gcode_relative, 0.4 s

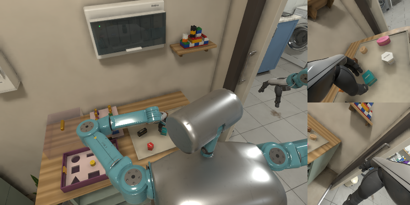R 398 -464 256, 0 0 -100, 100 0 0, 96, tips 15 -12 123, 21 106 124, 4 106 125. L 482 65 67, 0 1 -100, -88 48 1, 35, tips 15 -22 124, 24 -72 125, 6 -72 126. Base. Camera -146 208 826, 74 -12 -66, -19 -98 -3

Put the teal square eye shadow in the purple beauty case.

T2 G91 G1 X2.7 Y-11.7 Z-8.2 A-0.1 B0.0 C0.1 S35.8
